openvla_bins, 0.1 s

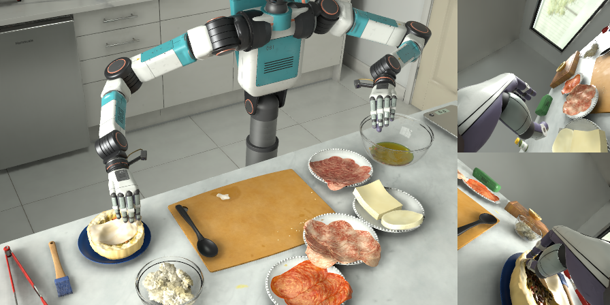R -259 177 1653, 14 97 18, 34 13 -93, 0, tips 15 41 123, 22 51 120, 4 49 124, -12 48 119, -28 50 106. L 437 -79 1752, -1 100 -10, 33 10 94, 60, tips 15 -10 122, 21 -85 123, 4 -85 123, -12 -85 119, -27 -86 105. Camera 1158, 2 -83 -56

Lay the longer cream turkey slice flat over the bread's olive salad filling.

128 127 129 128 128 128 0 128 128 128 128 128 128 128 128 128 128 128 128 128 128 128 128 128 128 128 128 128 163 128 128 128 128 128 128 128 128 128 128 128 128 128 128 128
